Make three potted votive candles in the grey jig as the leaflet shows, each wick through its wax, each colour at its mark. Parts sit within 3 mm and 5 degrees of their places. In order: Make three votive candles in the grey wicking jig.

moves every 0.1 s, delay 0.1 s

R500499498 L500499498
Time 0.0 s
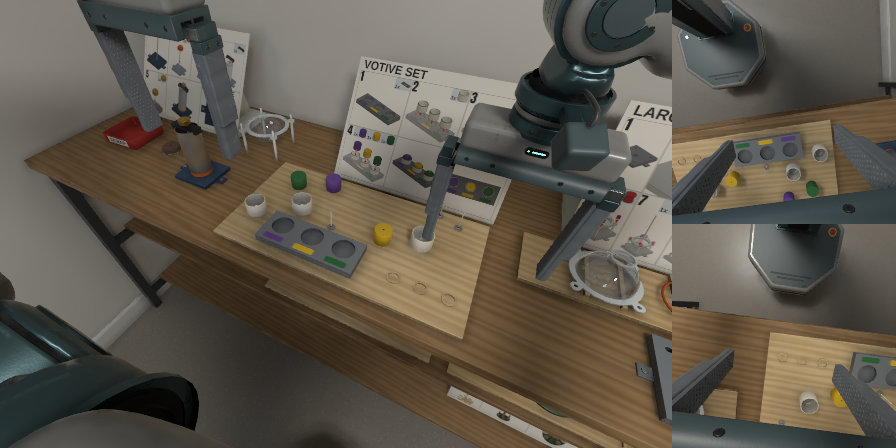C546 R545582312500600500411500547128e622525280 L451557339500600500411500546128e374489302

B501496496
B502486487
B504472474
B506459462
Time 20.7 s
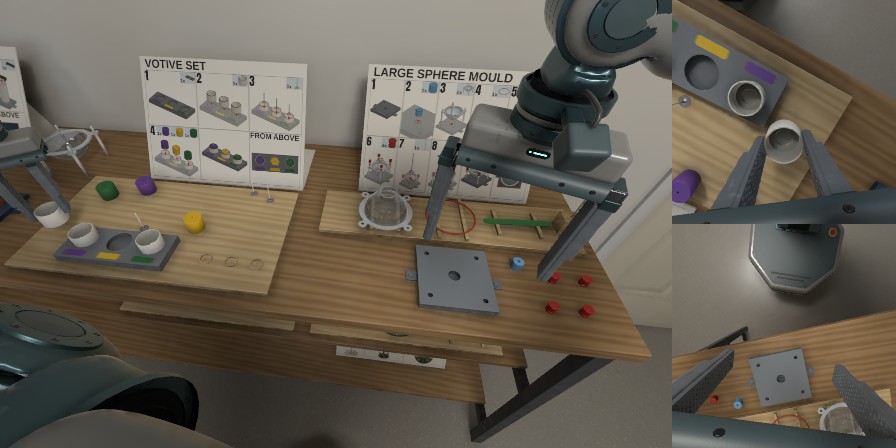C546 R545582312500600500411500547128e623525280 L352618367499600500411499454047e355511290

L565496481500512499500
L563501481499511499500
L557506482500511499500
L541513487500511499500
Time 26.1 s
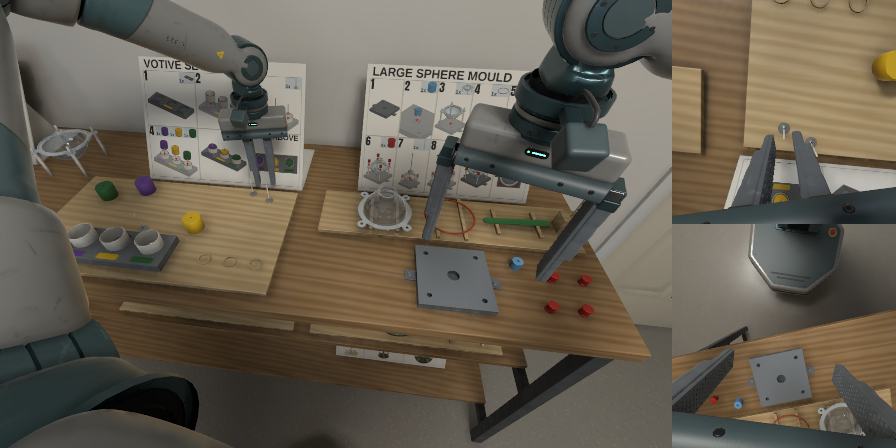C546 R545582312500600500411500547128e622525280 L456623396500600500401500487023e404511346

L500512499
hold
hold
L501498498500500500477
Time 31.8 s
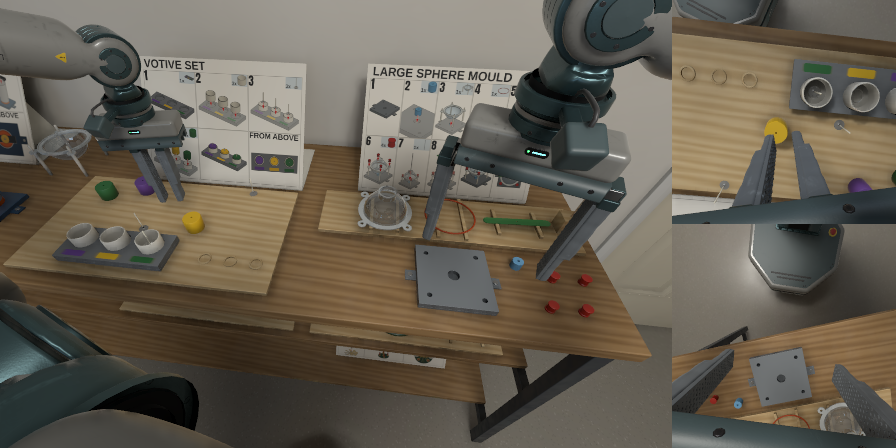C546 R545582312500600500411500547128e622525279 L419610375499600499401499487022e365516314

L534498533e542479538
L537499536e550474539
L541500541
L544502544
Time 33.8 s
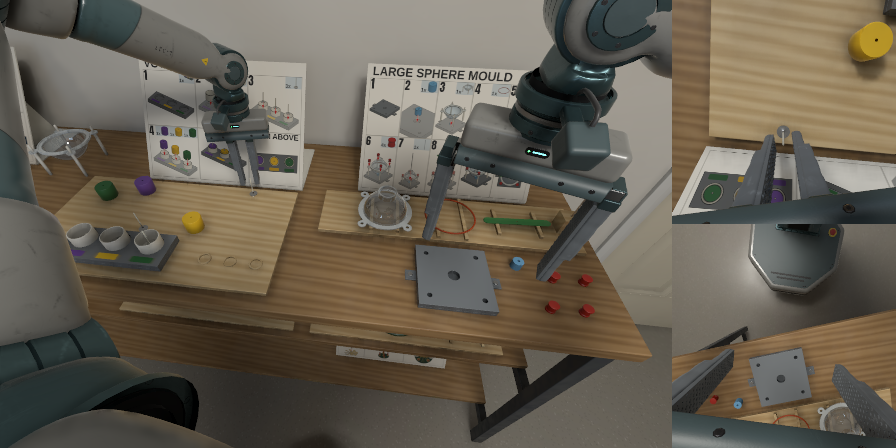C546 R545582312500600500411500546128e622525279 L445626403500600500401500487022e400514345

hold
hold
hold
L501499499
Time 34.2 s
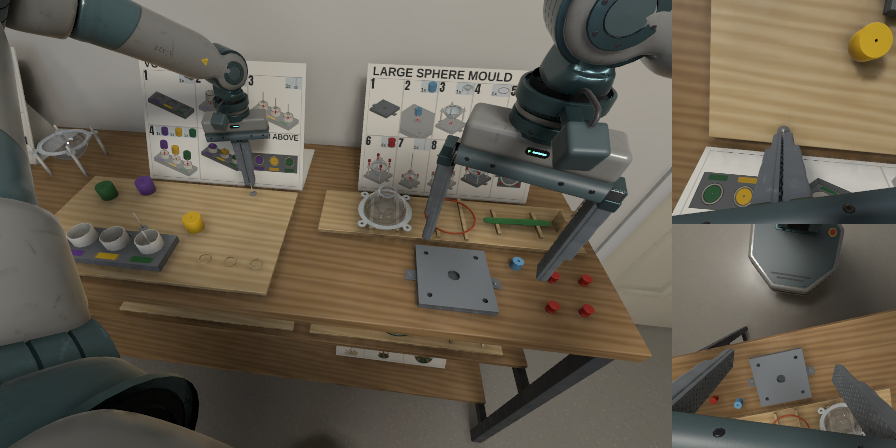C546 R545582312500600500411500547128e622525279 L445626403500600500401500487001e400514345

hold
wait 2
L500490498
L498481497
L490469491
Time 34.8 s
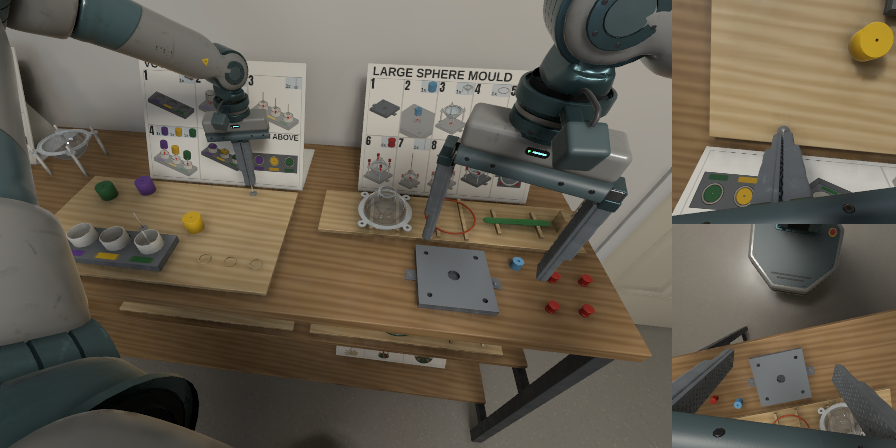C546 R545582312500600500411500547128e622525279 L445623403500600500401500487001e399512344

R500499498 L480463484
L467467475
L457476468
L449488463
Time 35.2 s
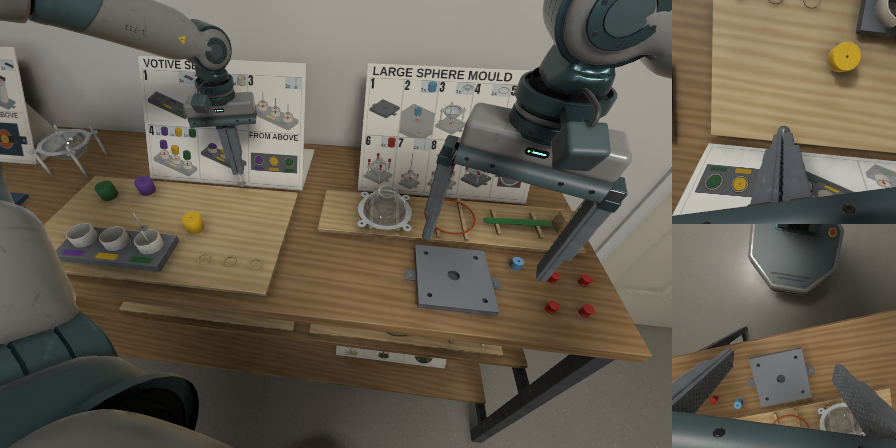C546 R544582312500600500411500546128e622525280 L435612396500600501401500487001e386509334

L448495462e449513460
L449499462e457509461
L451500463e471494462
L452499463e477486460
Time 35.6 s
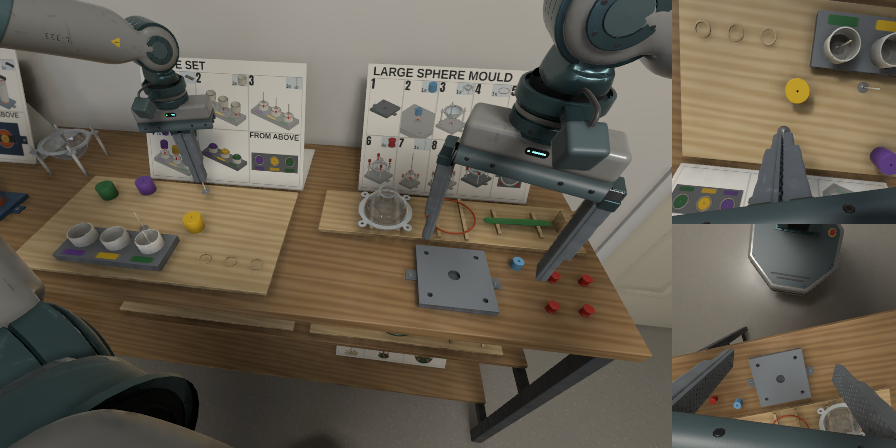C546 R545582312500600500411500546128e623525280 L419612385501600501401501487001e370512318

L450499463e480486460
L449498462e480487457
L447499462e484485457
L448500462e488484459
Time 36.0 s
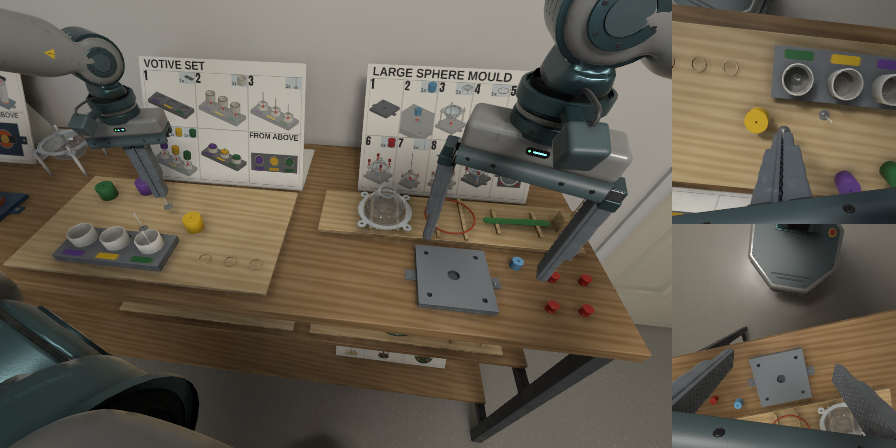C546 R545582312500600500411500546128e622525280 L402612372501600501401501487001e362507302

L450501464e491485462
L459502470e494489471
L470504478
L483504487
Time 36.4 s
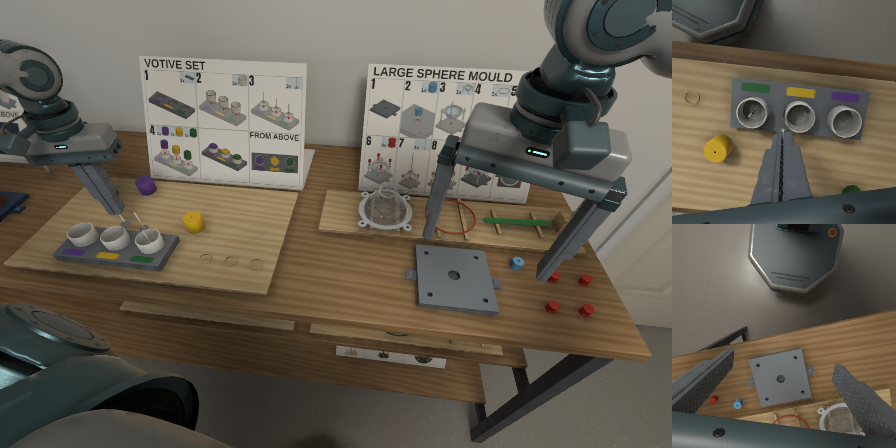C546 R545582312500600500411500546128e623525280 L386612361500600501401500487001e360502290

L492502493
hold
hold
hold
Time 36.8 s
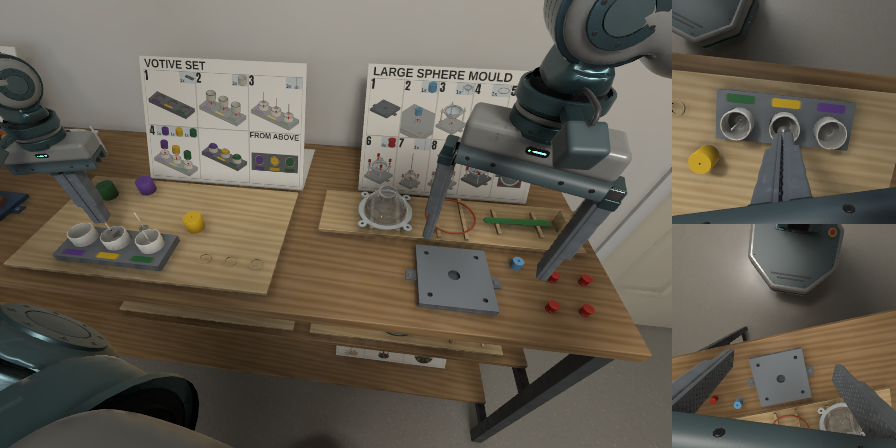C546 R545582312500600500411500547128e623525280 L383614359500600500401500487001e359502289

L500505499
L500512499
L500519499
L500521499
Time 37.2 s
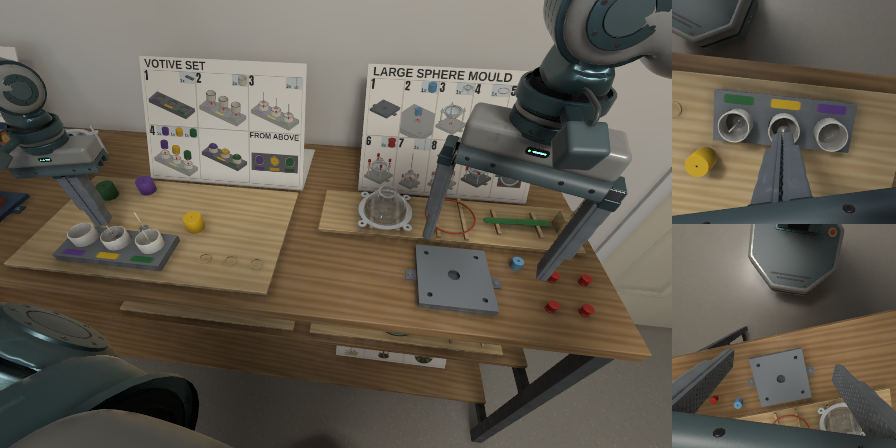C546 R545582312500600500411500546128e622525280 L382617359500600500401500487001e359504291

L500517498
L500511498
hold
L501501499500500500521
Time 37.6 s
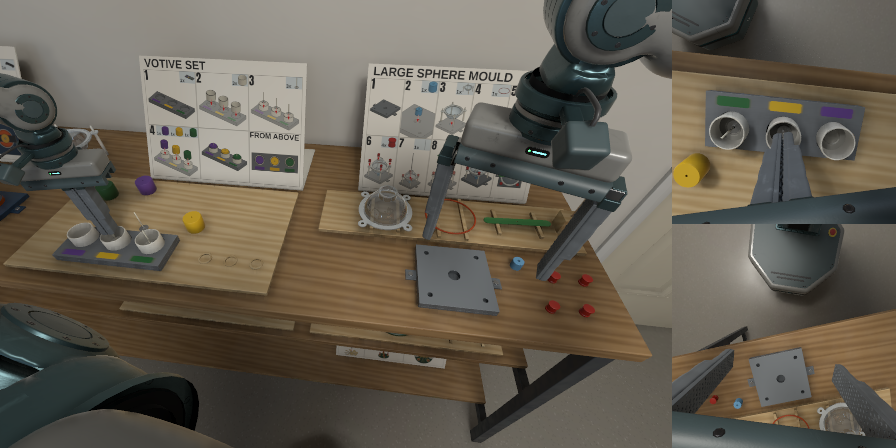C546 R545582312500600500411500546128e623525280 L382622359500600500401500487001e358506293

L501500499
hold
hold
hold
hold
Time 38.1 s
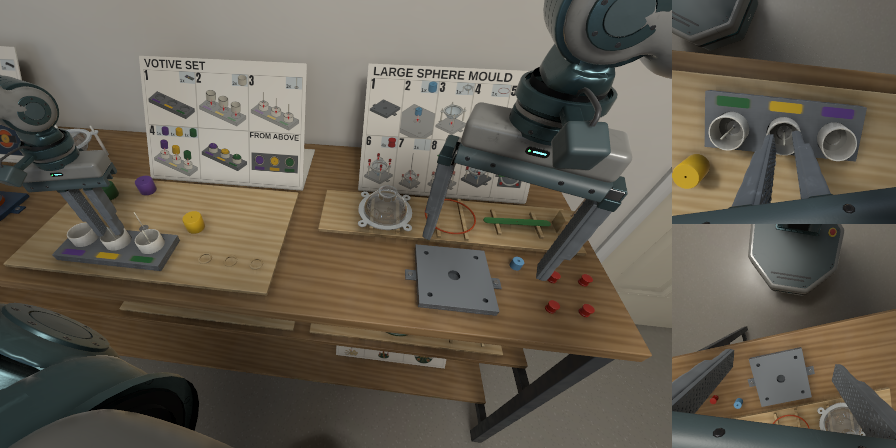C546 R545582312500600500411500547128e623525280 L382623359500600500401500487022e358506293

L500491498
L501482500
L504473507
L508471516
L513482528e503508520
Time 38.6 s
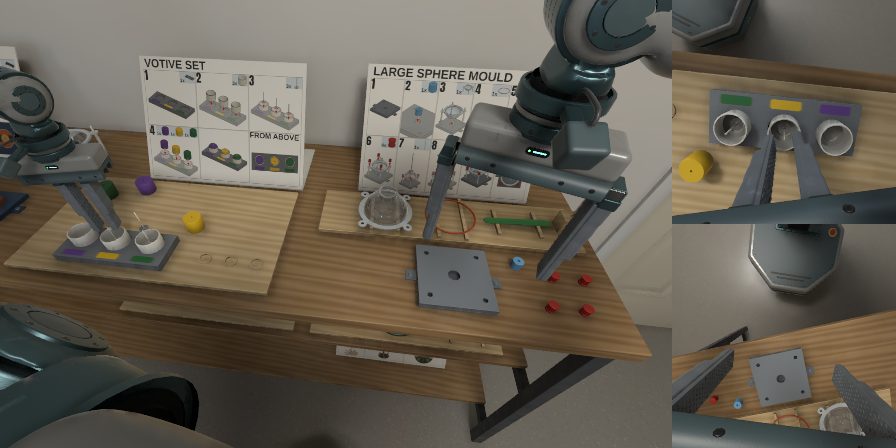C546 R545582312500600500411500546128e623525280 L383617360500600500401500487022e359504292

L515498536e503519531
L513512530
L508516519
L504511507
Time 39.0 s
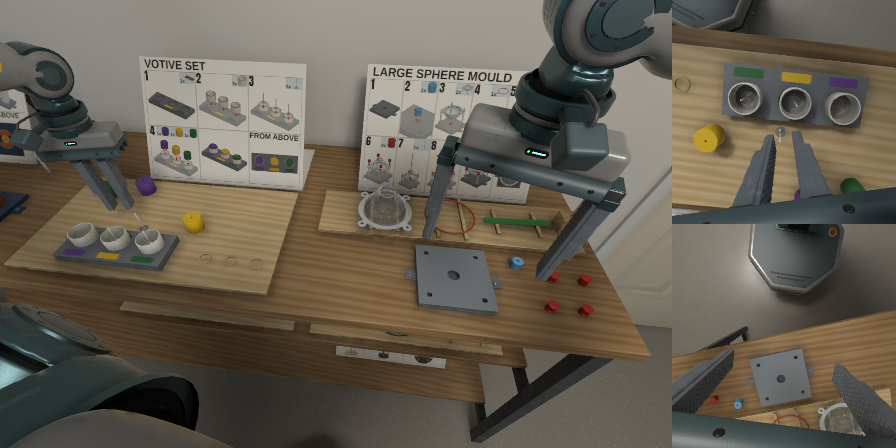C546 R545582312500600500411500547128e622525280 L387616371500600499401500487022e360511301

hold
hold
hold
hold
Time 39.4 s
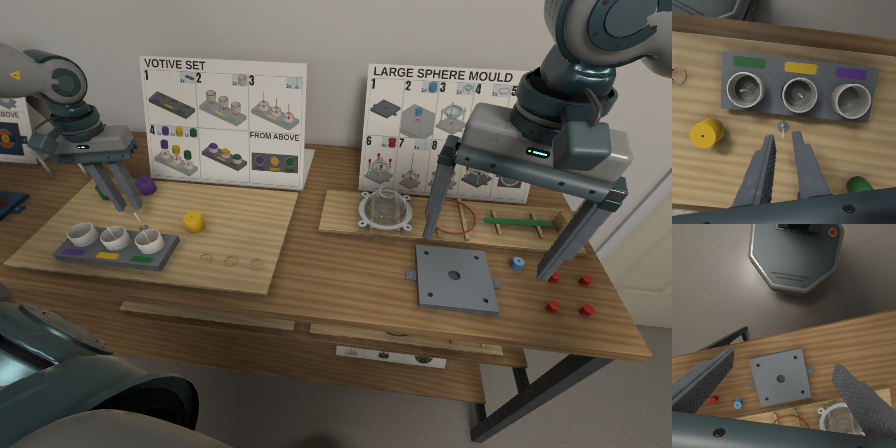C546 R545582312500600500411500546128e623525280 L388619373500600500401500487022e360512302

L500507499
L500513499
L500518498
L500517499
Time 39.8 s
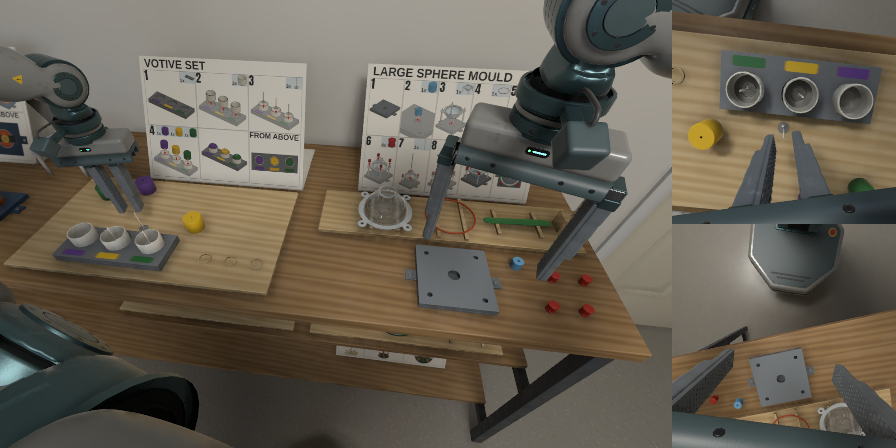C546 R545582312500600500411500547128e622525280 L388622373500600500401500487022e359514303

L501511498
hold
hold
L500499499501500500478
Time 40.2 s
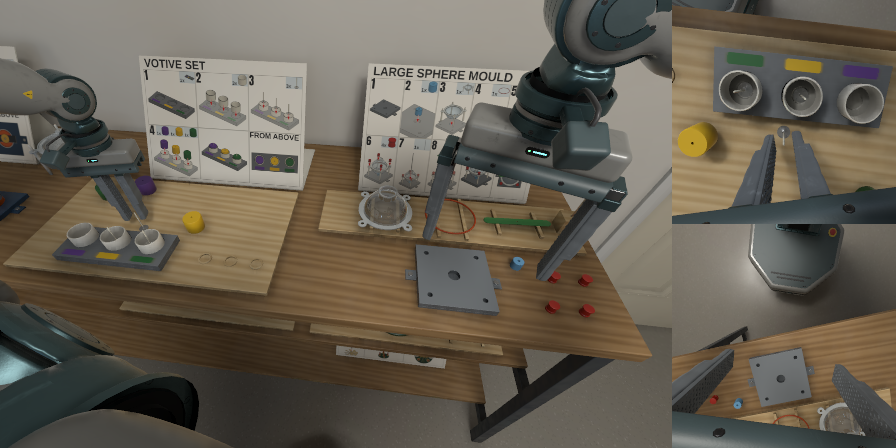C546 R545582312500600500411500546128e623525280 L388626372500600500401500487022e359516304

L500499499
hold
L500499499500500500500
hold
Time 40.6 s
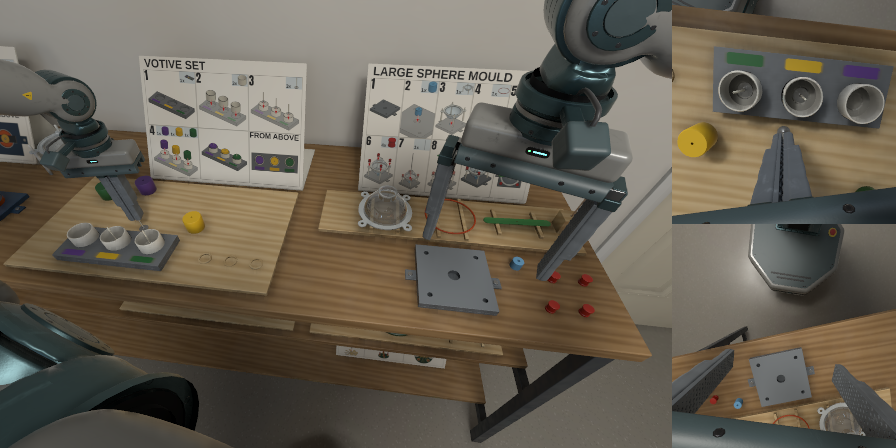C546 R545582312500600500411500547128e622525280 L388626373500600500401500487001e359516304

hold
L501491498
L499483498
L493470495500497500500
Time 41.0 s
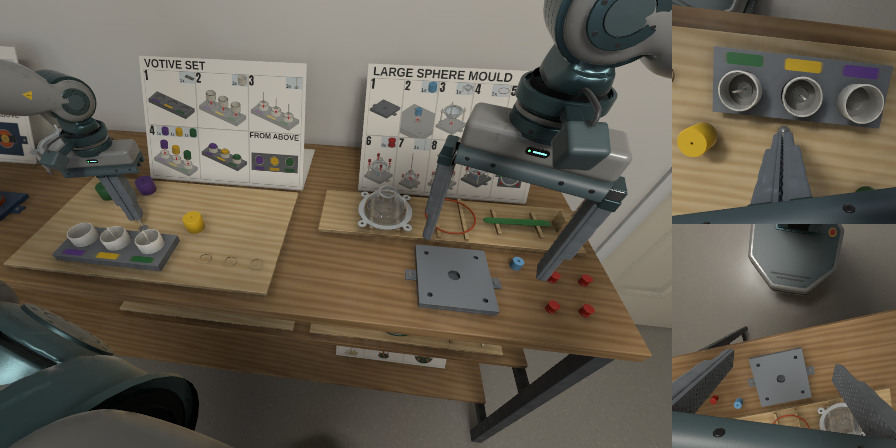C546 R545582312500600500411500547128e623525280 L388625372500600500401500487001e359514303

L484463491500493500500
L470465484500490500500
L459475478500489500500
L453488476500489500500
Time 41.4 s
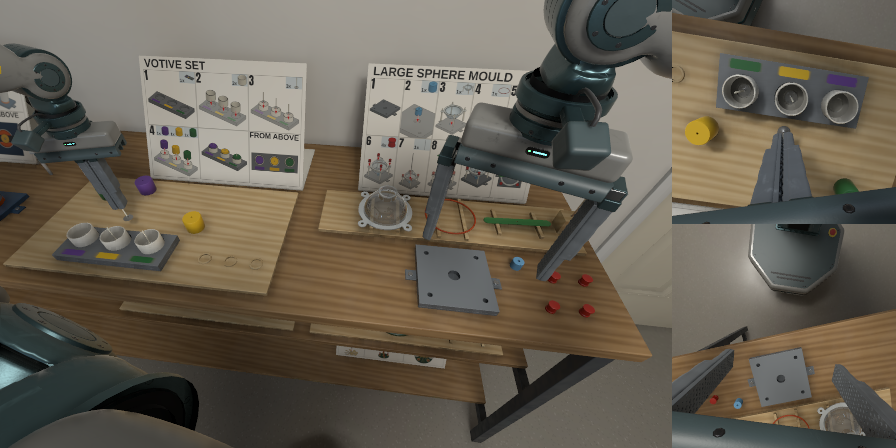C546 R545582312500600500411500547128e622525280 L381613369500600500402500479001e359506294

L454497477500490500500
L463503482500490500500
L475504487499490500500
L487503492499493501500
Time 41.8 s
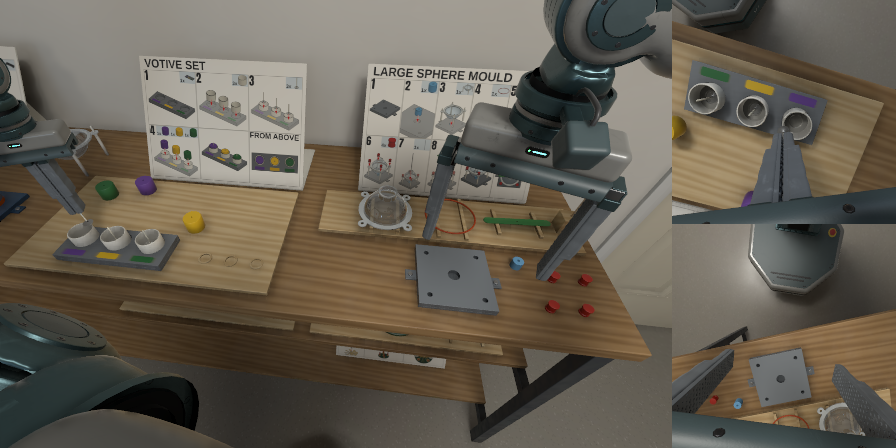C546 R545582312500600500411500546128e623525280 L365613362501600500406501465001e358504287

L495501496
L499500497500499501500
hold
hold
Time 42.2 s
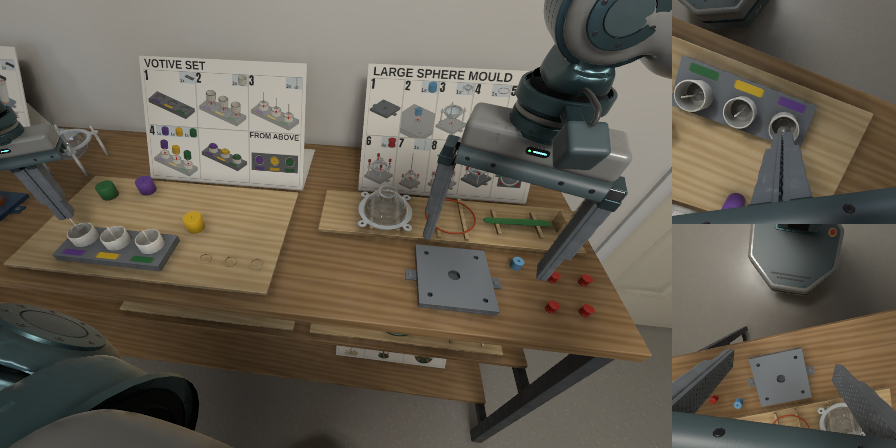C546 R545582312500600500411500547128e623525280 L364614361500600500407500462001e358504287

L500505499
L500512499
L501519499e499508511
L501521499
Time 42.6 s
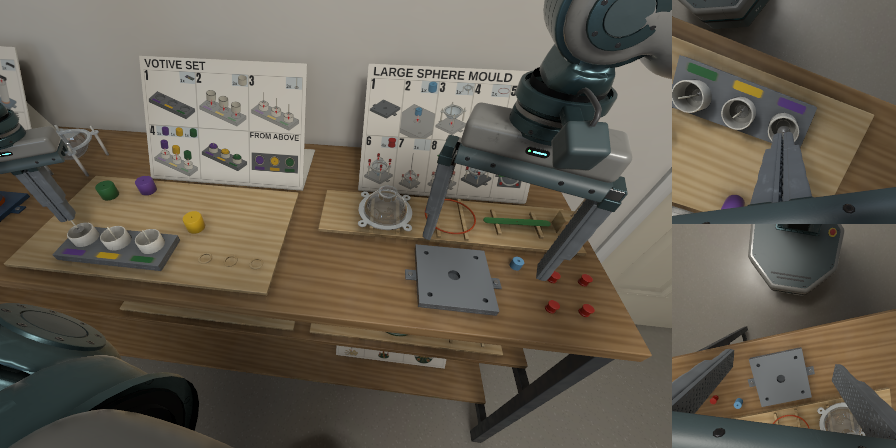C546 R545582312500600500411500546128e623525280 L364616361500600500407500462001e357505288

L500517499
L500511499
hold
L501501498500500500521
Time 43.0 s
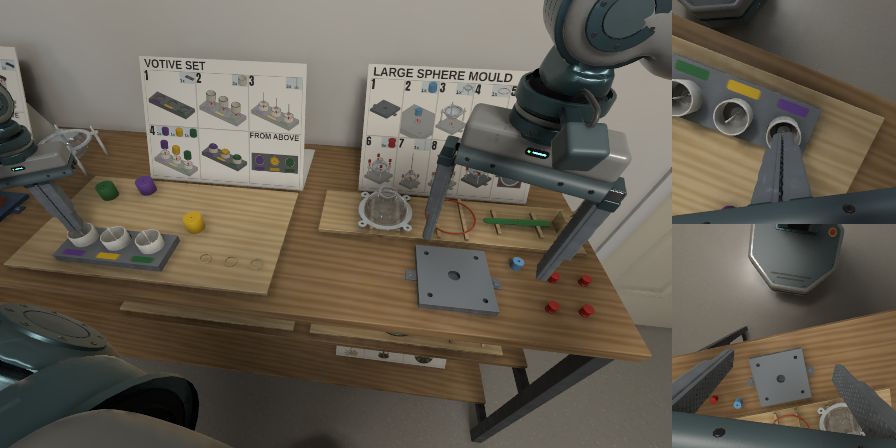C546 R545582312500600500411500546128e623525280 L364623361500600500407500462001e357507290

hold
hold
L500499499
hold
hold
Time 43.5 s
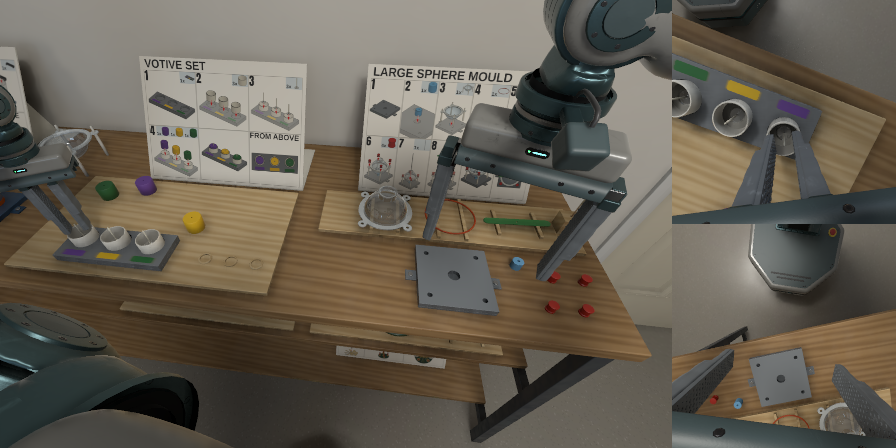C546 R545582312500600500411500547128e623525280 L364623361500600500407500462022e357507291

L501490499501501500500
L502482502501502500533
L506478516
L511482533500502500500
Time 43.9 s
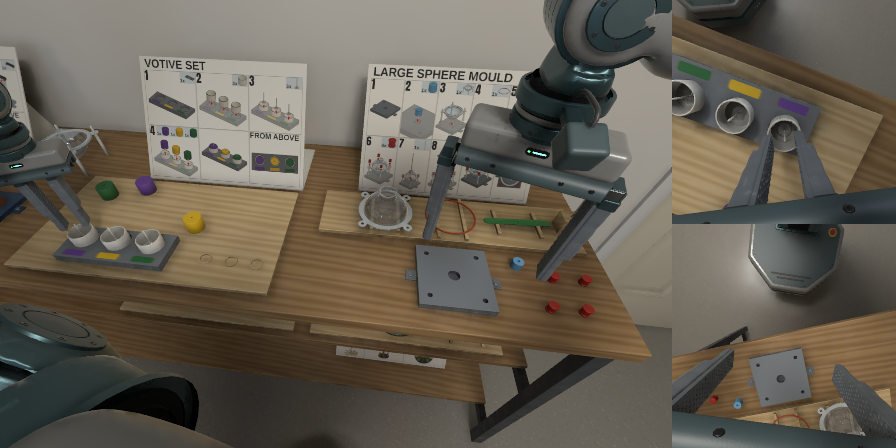C546 R545582312500600500411500546128e623525280 L364618363500600500407500464055e357506290

L516490549500502500500
L518496558500503500500
L519499558e505539546
L518499555500502500500e507541544
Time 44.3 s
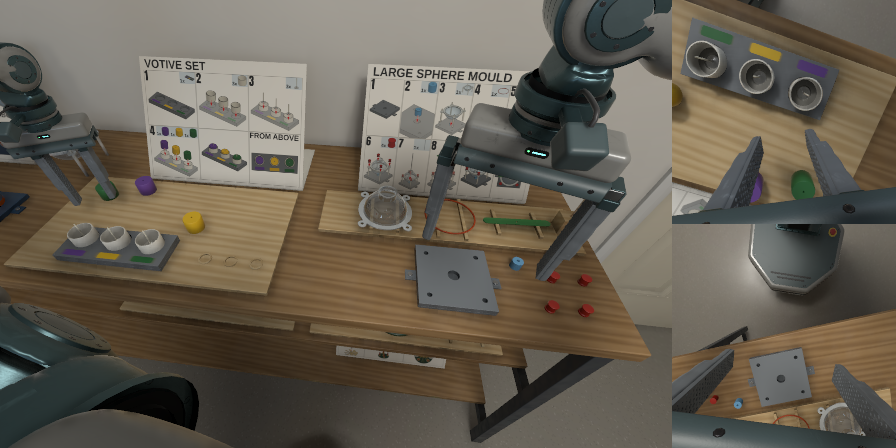C546 R545582312500600500411500546128e623525279 L371616384500600499406500467055e358517303

L515499546
L512500536501501500500
L509502529502501500500
L508502525e510520524
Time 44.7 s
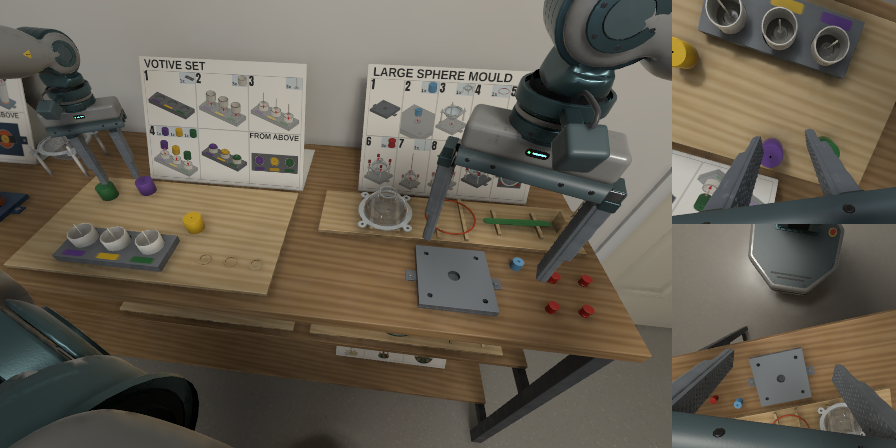C546 R545582312500600500411500547128e623525279 L375617397500600499405500468055e361529315

L507504523501502500500e512516523
L507508520501502500500e514510523
L505509514501502500500e513503519
L504505507e508500511
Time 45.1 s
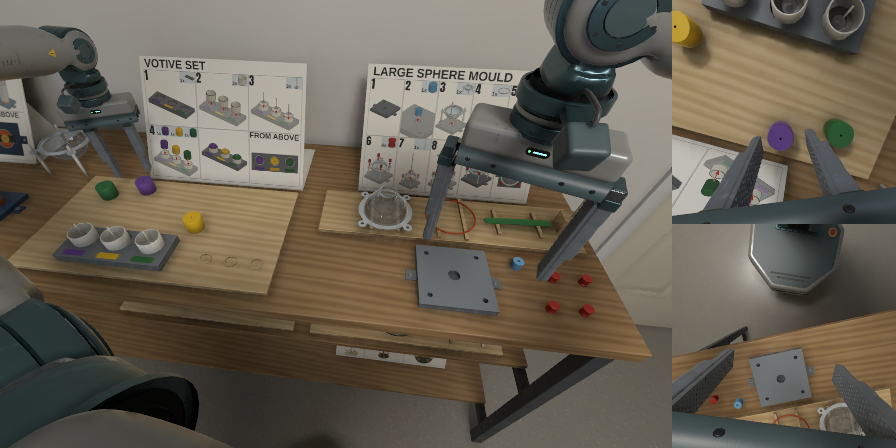C546 R545582312500600500411500547128e623525279 L377619404500600499405500470055e365532322

Le504499505
L501499499
hold
hold
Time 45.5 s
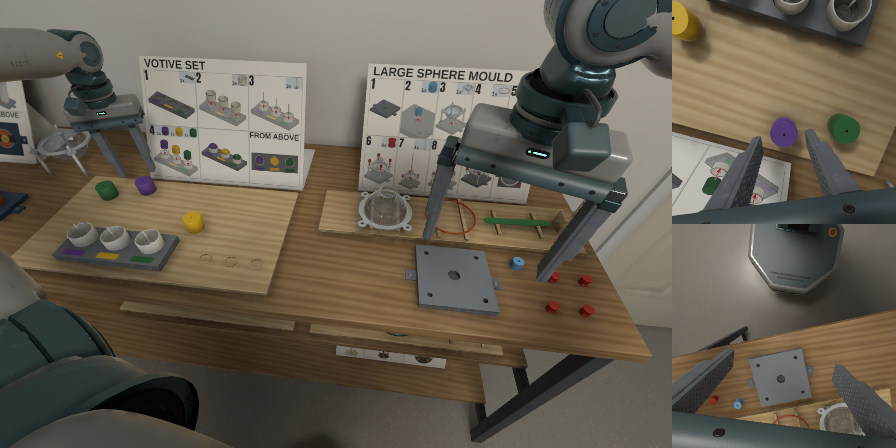C546 R545582312500600500411500546128e623525280 L378620405500600500405500470055e365532323

L500506498
L500513498
L500519498
L500518498
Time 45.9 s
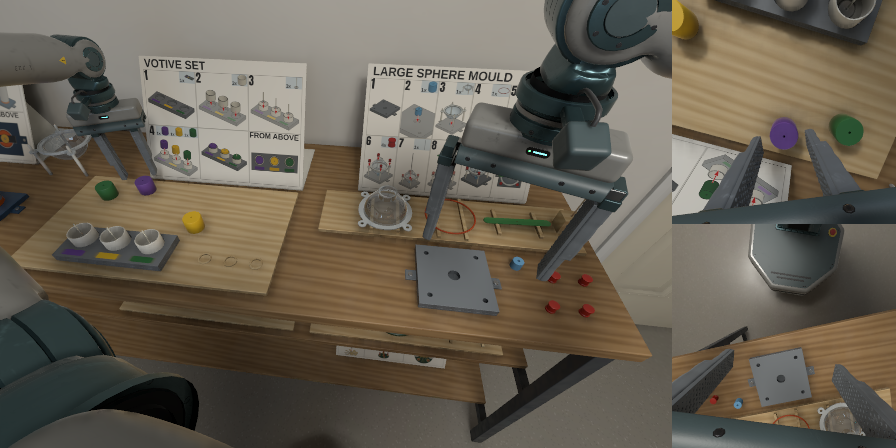C546 R545582312500600500411500547128e623525279 L377624405500600500405500470055e366533324

L500512498
hold
hold
L501498498500500500480
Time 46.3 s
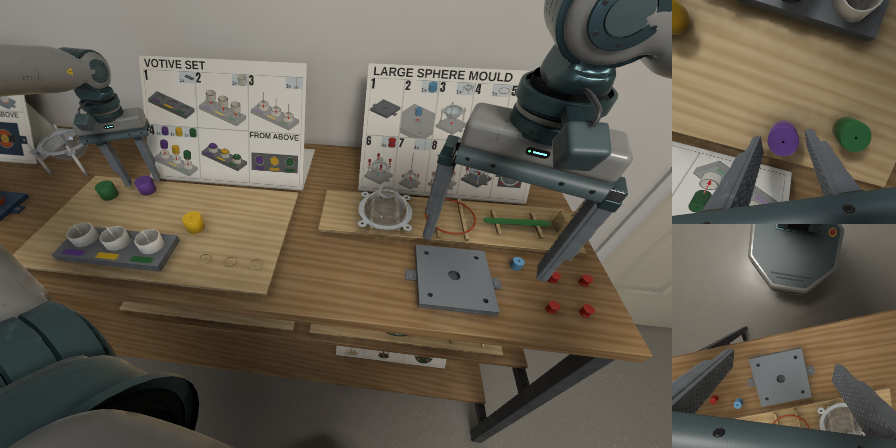C546 R545582312500600500411500546128e623525279 L377628405500600500405500470055e366534324

hold
hold
hold
hold
L500498498500500500495
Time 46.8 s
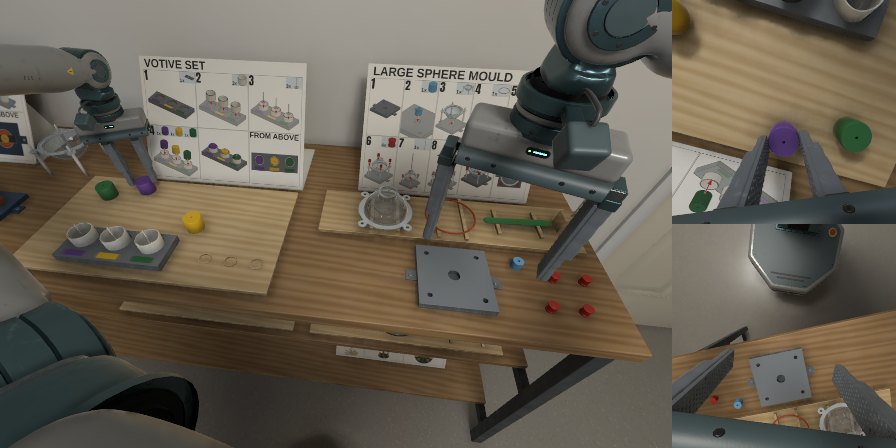C546 R545582312500600500411500546128e623525279 L377628406500600500405500470039e366534325

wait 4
L501498497
hold
hold
hold
L500490497
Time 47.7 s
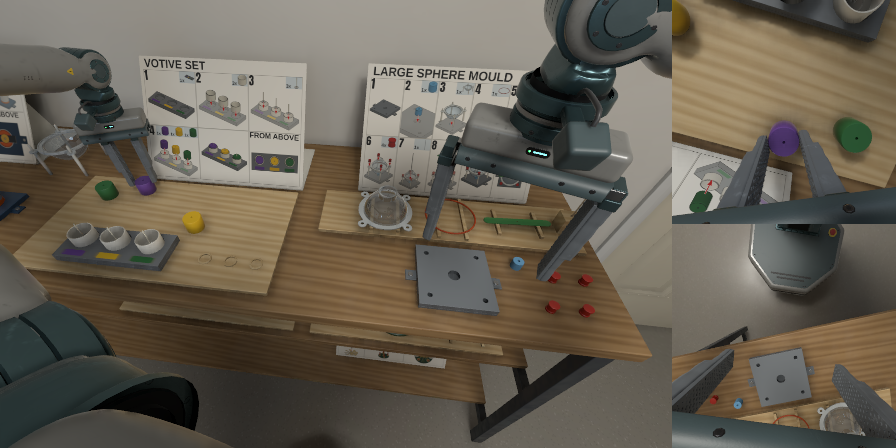C546 R545582312500600500411500546128e623525279 L378628405500600500405500470039e366534324

L500481497
L499466493
L497457487500499501500
L495460481500498501500
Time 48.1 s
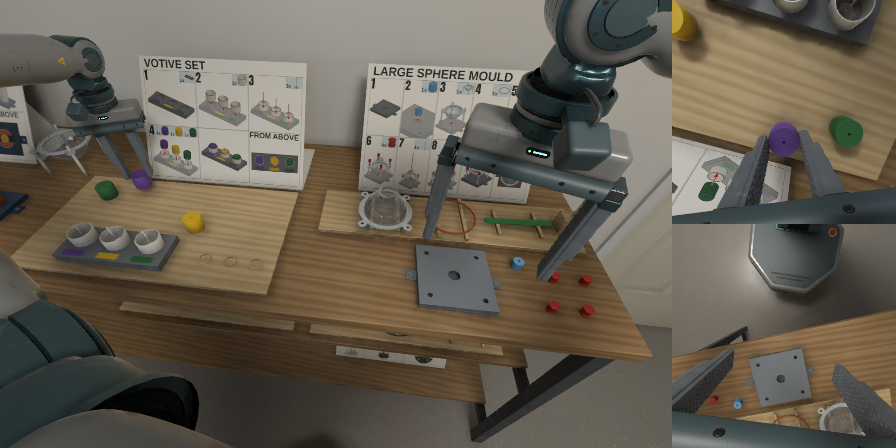C546 R545582312500600500411500547128e623525279 L377618404500600500405500470039e364532321

L494470477
L493479475e489491480
L492482474499499500500e494478481
L491486469499498500500e495470477
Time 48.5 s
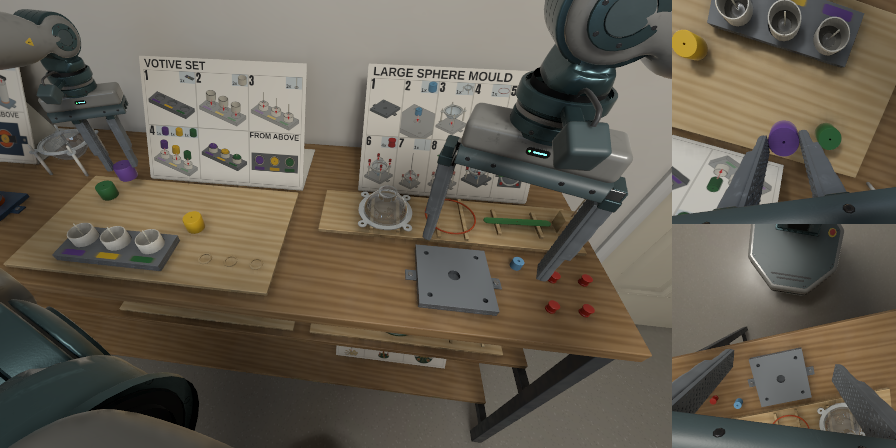C546 R545582312500600500411500546128e623525279 L375610396500600500405500468039e359529313

L490490463
L489495458500498500500
L486497452
L484498446500498500500
